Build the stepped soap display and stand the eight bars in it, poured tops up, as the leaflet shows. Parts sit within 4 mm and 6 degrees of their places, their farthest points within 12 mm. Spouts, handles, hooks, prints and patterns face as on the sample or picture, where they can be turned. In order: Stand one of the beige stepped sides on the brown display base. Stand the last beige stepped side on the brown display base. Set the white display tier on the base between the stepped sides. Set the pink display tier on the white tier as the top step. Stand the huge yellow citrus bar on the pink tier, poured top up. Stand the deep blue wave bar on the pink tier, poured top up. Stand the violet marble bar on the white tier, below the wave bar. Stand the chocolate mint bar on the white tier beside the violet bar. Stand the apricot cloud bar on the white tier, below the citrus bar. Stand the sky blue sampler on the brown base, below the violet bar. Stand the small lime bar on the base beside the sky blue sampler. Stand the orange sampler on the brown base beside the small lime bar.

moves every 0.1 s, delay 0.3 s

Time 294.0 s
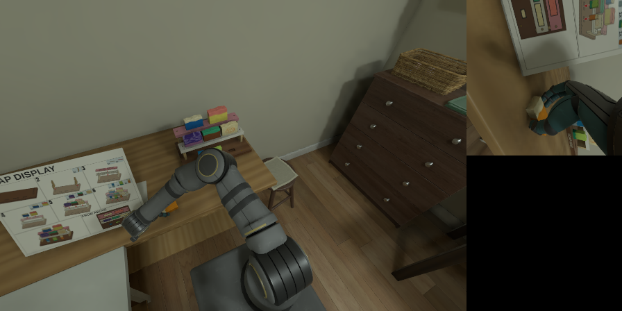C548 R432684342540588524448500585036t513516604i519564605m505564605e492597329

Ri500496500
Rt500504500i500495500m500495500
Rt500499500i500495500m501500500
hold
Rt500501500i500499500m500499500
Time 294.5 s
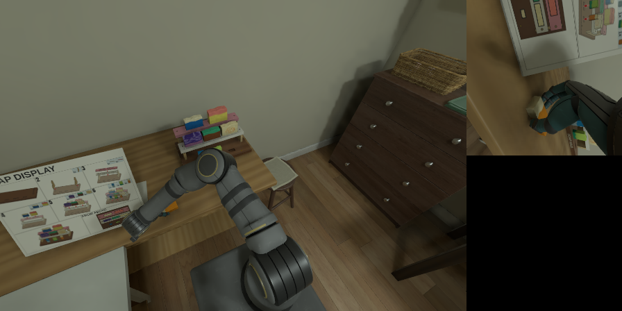C548 R432684343540588525448500585030t513518605i520562605m505561605e492597329

Rt501510498i500497499m500495498
Rt501518495i500493498m499492497
Rt502522494i500490498m499489497
Rt501520494
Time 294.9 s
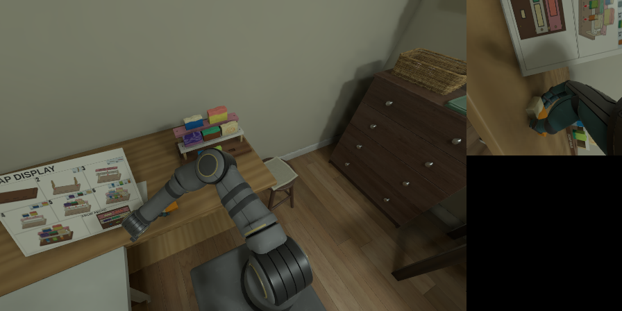C548 R432684343540588525448500585030t513517605i519560606m506560606e492597329

Ri499490498m500489497
hold
hold
R503493502499502501500
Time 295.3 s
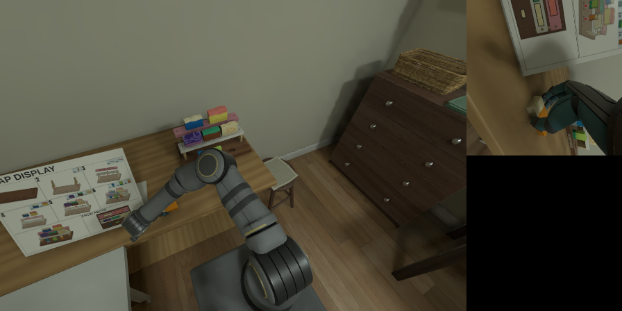C548 R432684343540588525448500585027t513521604i520560605m505560606e492597329

R506486504498504503500
R515481512498510506500t501516496i500491498m499491497e521488509
R525480519498514509500t500513497i500493498m499492497e530487512
R534482526498518512500
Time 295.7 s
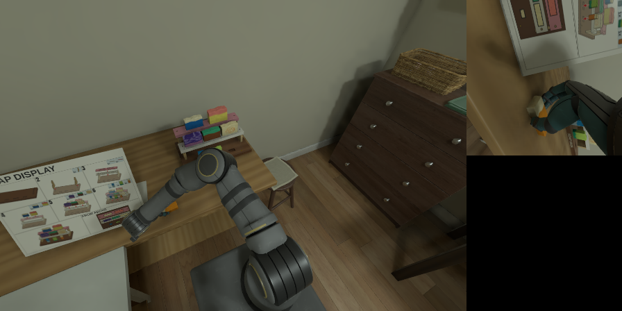C548 R433684343540589524448500586027t513521604i519560605m506560606e492597329

R538482530499520513500
R540482531500520514500i499494499m500493498
R539483531501520514500
R538483530503519514500e541486504
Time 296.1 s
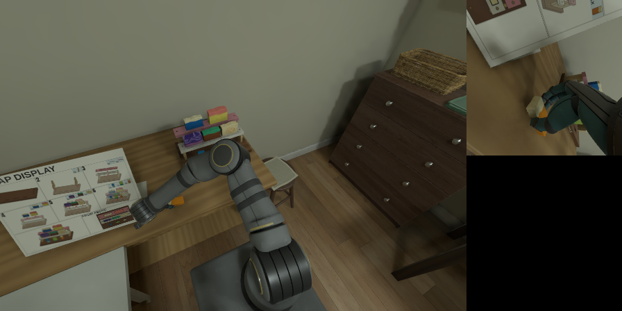C548 R442677350531594515466497594027t513519605i520559605m505559605e504591333

R536484529504519515500
R534485529504519515500
R532485528505519515500
R530487528505518515500
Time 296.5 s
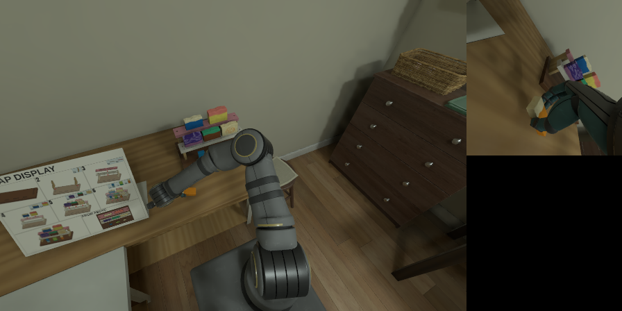C548 R454672360518598511489491599027t513520604i520560605m505559605e518586335

R529487528506518514500e528495497
R528488529506518514500
R528488530506518515500
R529489533506518515500
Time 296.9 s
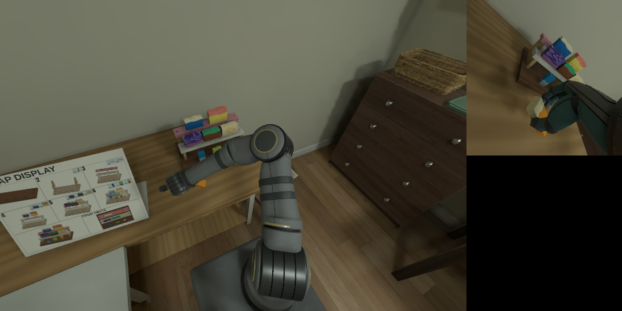C548 R464667370503599514512485598027t513520604i520560605m505559605e528583334

R531489536507518515500
R534489541507517515500e527501495
R536490544507517516500e528505496
R538491547507516516500e528508496
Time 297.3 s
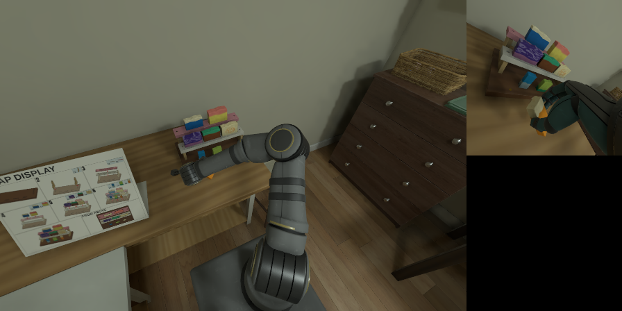C548 R471664379491597520532483593027t513520604i520560605m505559605e535582333

R537492548508516517500e525510497
R535493548508516517500e522512498
R532493546508515517500t501515496
R528495542508515517500
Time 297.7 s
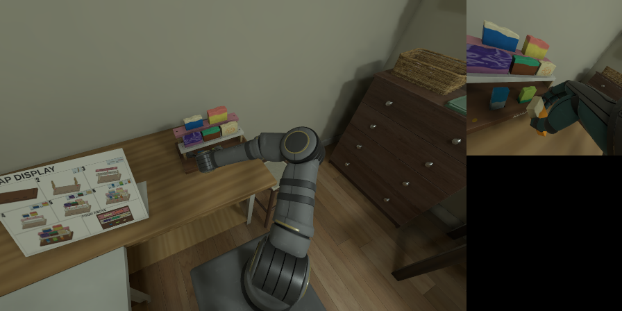C548 R484660396477592532555485582027t513520604i520560605m505559605e546584331

R525496538508515517500t501517495i499492498m500491497
R521498533508516517500t502519495i499491498
R517499530509516517500t501517495i499492498
R513503526509516516500t501515496i500493498m500492497
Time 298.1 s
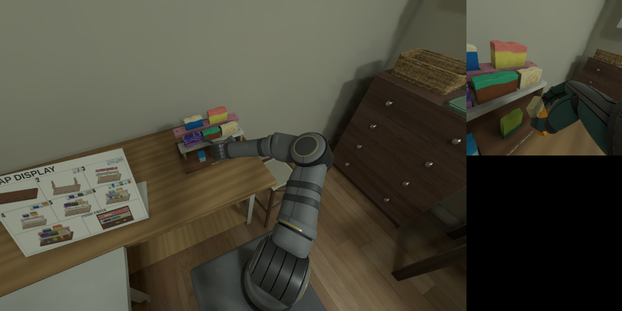C548 R494658412466583545571491570027t513520604i519560605m505559605e551589332

R510507523509516515500t501517495i500492498m500491497e499525508
R508514519509515513500t501515496i500493499m499492497
R506520515509514510500t501514497i499494499m499493498
R503523509507511507500
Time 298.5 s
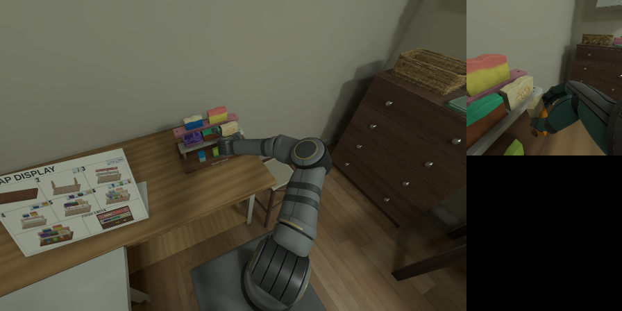C548 R498658422461570559584500555027t513520604i520559605m506559605e551595334

R501522504505507504500
R500515501
hold
hold
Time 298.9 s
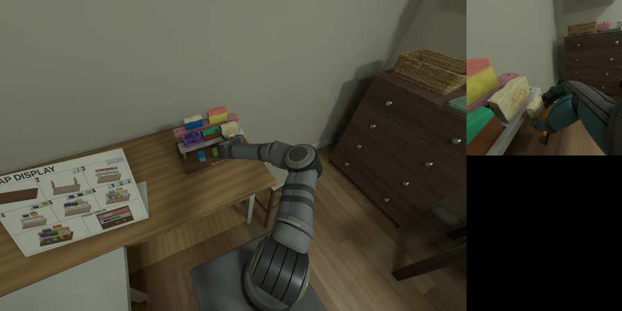C548 R500665426464561570590505543027t513520604i519560605m505559605e549603336

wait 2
R500503500498501501500
R500507500497501502500
R500509500
R500508500
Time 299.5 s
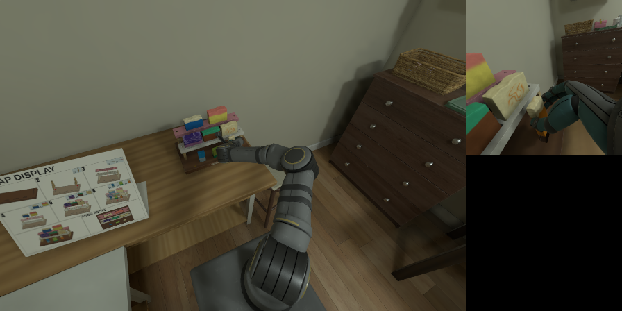C548 R500667426464560571591505542027t513520604i519560605m505559605e548605337

R500506500
R500505501
R500505501
R501505501
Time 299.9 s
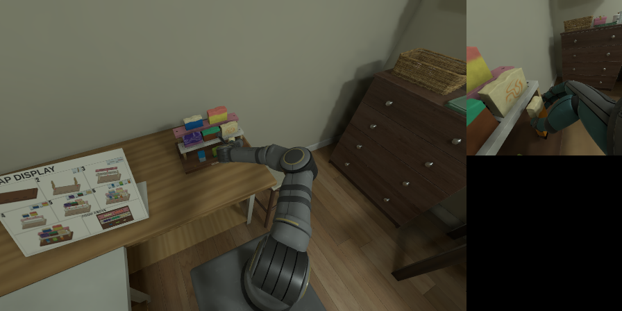C548 R500670426464561570591507541027t513520604i519560605m505559605e548606337

R501504502
R502502503501501500500
R502503501505500500500t501515496
R502504497510500499500t501517495i499492498m500492497
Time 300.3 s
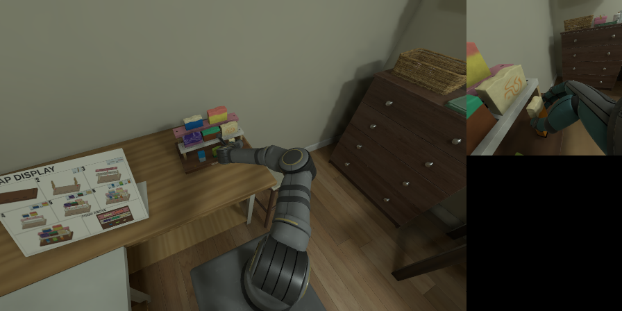C548 R500671426464561570591507541027t513520604i519560605m505559605e547607337

R500505493514499499500t500515496i499493498
R499506491514500499500t500514497i500494499m500493498
R499505493510500499500
R499503496
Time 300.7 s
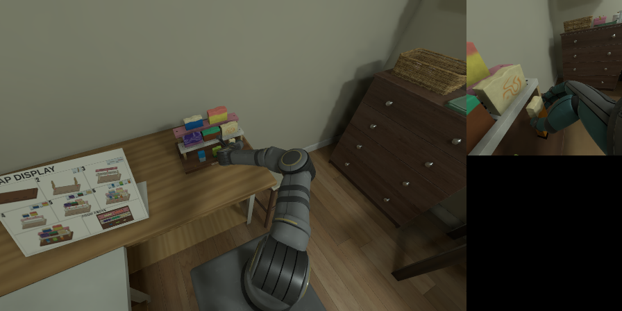C548 R500672426464557574591504541027t513520604i519560605m505559605e547609337

R499500499502500500500e503506500
Re503505499
hold
hold
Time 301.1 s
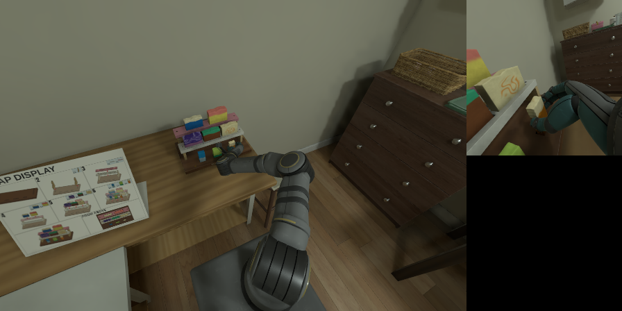C548 R500674424464549580591499542027t513520605i520560605m506559605e547611338

hold
R500500500
R500501500
R500502500
Rt501511497i499495499m500495498
Rt500504500i500498500m500498500
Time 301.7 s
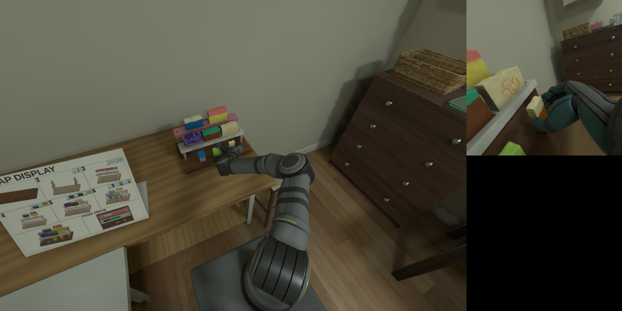C548 R500674424464548580591499541027t513520605i520560605m506559605e548612337

Rt500499500i500501500m500501500
Rt500499500i500501500m500501500
Rt500498500i500502500m500502500
Rt500498500i500503500m500502500
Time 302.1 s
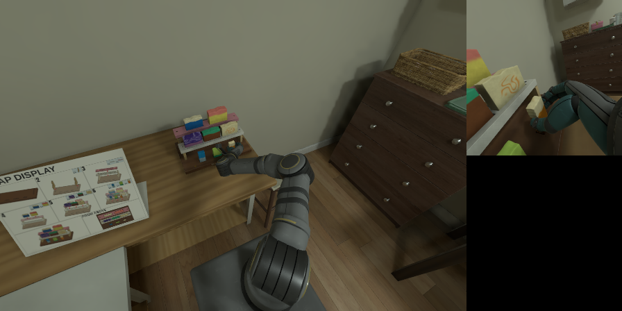C548 R500674424464548580591499541030t513518605i520561605m506560606e548612338

Rt500495500i500505500m500504500
Rt500496500i500503500
hold
hold
hold
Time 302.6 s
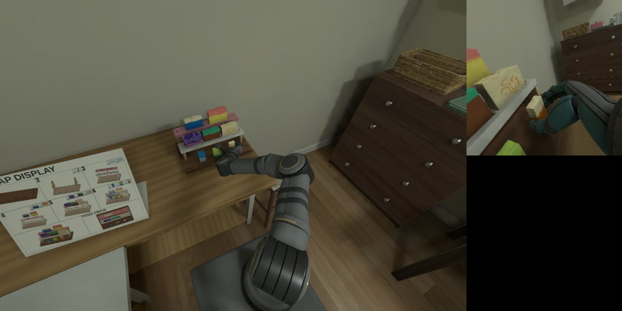C548 R500674424464548580591499541038t513514605i520565605m506564606e548612337

Rm499500500
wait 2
R503490495
R505480491t500498500i500502500m500502500
R508468485t500493500i500508500m500508500
R510465482t500490500i500511500m500511500
R516471480
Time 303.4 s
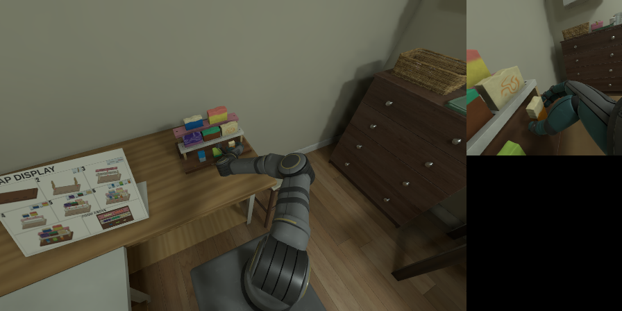C548 R500673424464548580591499541040t513513605i520565605m505565606e548612337

R523480480
R534491477
R542498473e534485475
R546501471e536487471
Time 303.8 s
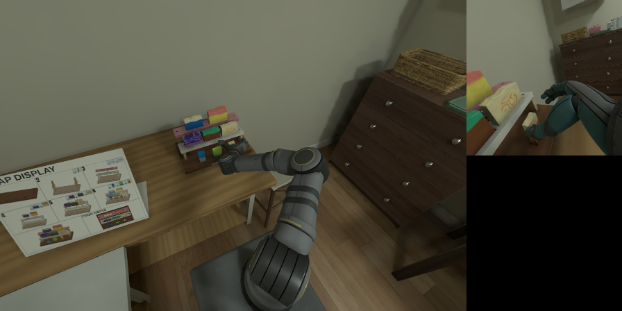C548 R506662417464548580591499541060t512503605i520576605m505576606e556601333

R543502472
R534501478
R524501484
R514501491
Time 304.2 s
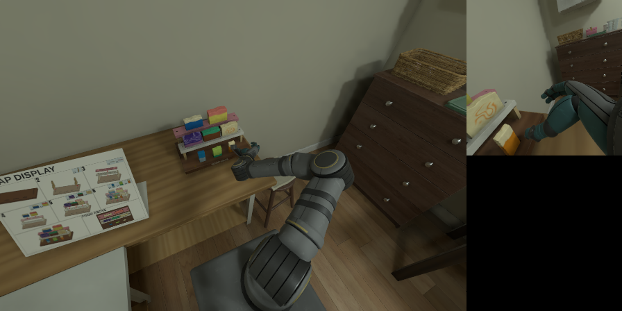C548 R520661408464548580591499542061t513503605i520576605m505576606e567596324

hold
hold
hold
hold
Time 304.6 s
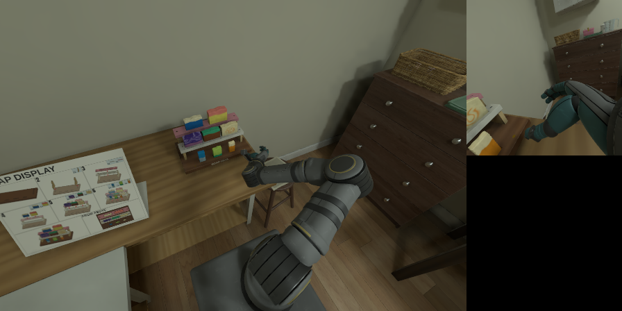C548 R526662404464548580591499542061t513503605i520576605m505576606e571594320

hold
hold
hold
hold
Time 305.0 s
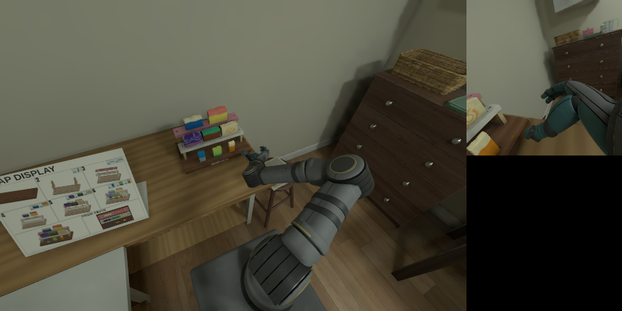C548 R526662404464548580591499542061t513503605i520576605m505576606e571594320

hold
hold
hold
hold
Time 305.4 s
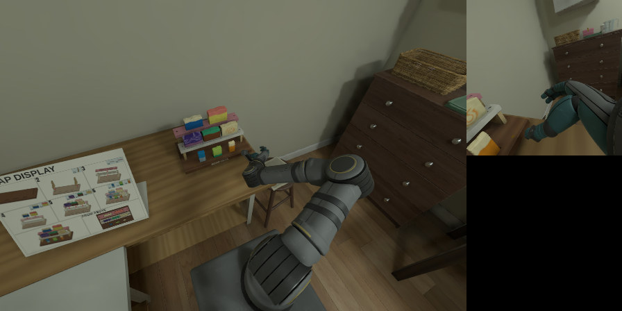C548 R526662404464548580591499541061t513503605i520576605m505576606e571594320

done
